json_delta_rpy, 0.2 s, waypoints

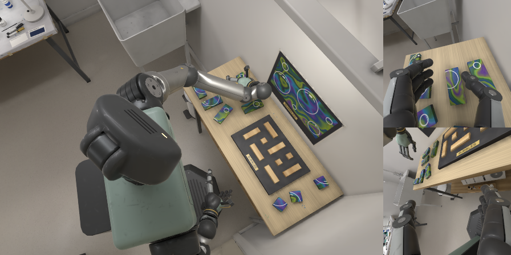R 240 -18 104, 44 72 -53, 33 -68 -65, 126, tips 0 -75 145, 23 74 147, 0 74 147, -23 74 147. L 488 465 114, -24 73 -64, 96 6 -29, 57, tips 0 38 145, 23 -36 147, 0 -36 147, -23 -36 147. Base. Camera 184 -127 1221, 1 34 -94, 96 -27 -9

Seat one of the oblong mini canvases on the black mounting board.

{"right": {"position": {"x": 0.1, "y": 0.0, "z": -0.1}}, "left": {"position": {"x": 0.1, "y": 0.5, "z": -19.1}, "rotation": {"roll": 0.0, "pitch": -0.4, "yaw": -0.5}, "thumb": {"thumb_x": 0.0, "thumb_y": -0.7, "thumb_z": -0.1}, "index": {"index_x": 0.0, "index_y": 0.2, "index_z": -0.2}, "middle": {"middle_x": 0.0, "middle_y": 0.2, "middle_z": -0.2}, "ring": {"ring_x": 0.0, "ring_y": 0.2, "ring_z": -0.2}}, "base": {"forward": 0.1, "left": 0.0, "turn_left": 0.0}}
